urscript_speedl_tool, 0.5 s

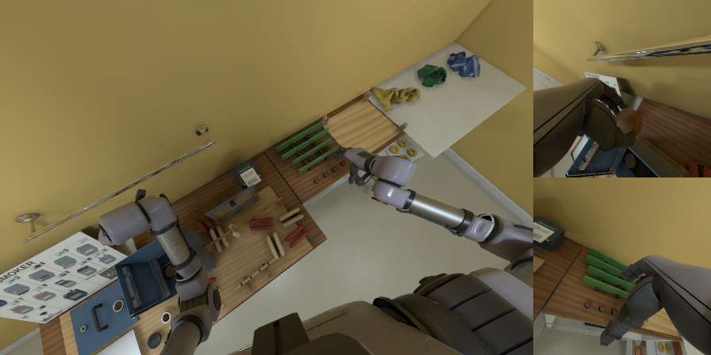R 306 644 289, 0 100 0, -33 0 94, 96, tips 15 -12 123, 26 105 124, 5 106 125, -16 106 122, -40 102 103. L -423 592 60, -2 100 0, 100 2 3, 43, tips 15 -17 124, 23 -76 126, 5 -74 125, -12 -43 55, -28 -40 51. Base. Camera 935, 0 93 36, 100 0 0

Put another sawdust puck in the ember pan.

speedl(in_tool([0.000, 0.000, 0.000, 0.00, 0.00, 0.00]), a=5) # right
rq_move(0) # right
set_thumb([0.000, 0.000, 0.000]) # right
set_index([0.000, 0.000, 0.000]) # right
set_middle([0.000, 0.000, 0.000]) # right
set_ring([0.000, 0.000, 0.000]) # right
set_little([0.000, 0.000, 0.000]) # right
speedl(in_tool([0.000, 0.000, 0.000, 0.00, 0.00, 0.00]), a=5) # left
rq_move(180) # left
set_thumb([0.000, 0.000, 0.000]) # left
set_index([0.000, 0.000, 0.000]) # left
set_middle([0.000, 0.000, 0.000]) # left
set_ring([0.000, 0.000, 0.000]) # left
set_little([0.000, 0.000, 0.000]) # left
set_base([0.008, 0.015, 0.048])
